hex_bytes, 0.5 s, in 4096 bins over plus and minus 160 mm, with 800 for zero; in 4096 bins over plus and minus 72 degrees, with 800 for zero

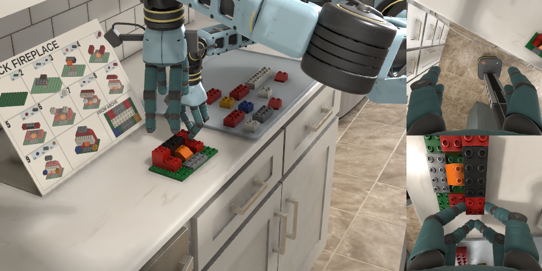R -47 767 1419, -2 100 0, -85 -2 53, 25, tips 19 -19 130, 19 22 130, -19 5 131, -19 -4 131. L -61 453 923, 0 100 0, 8 0 100, 112, tips 19 66 131, 19 -66 131, -19 -66 131, -19 66 131. Base. Camera 1726, -1 48 88, 100 1 0

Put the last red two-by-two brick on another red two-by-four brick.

7FF8027FE8008008008AE80C5F3880800A6890E8008008008008008007FB8047FD800800800000800800800800800800800800800800800800800800800
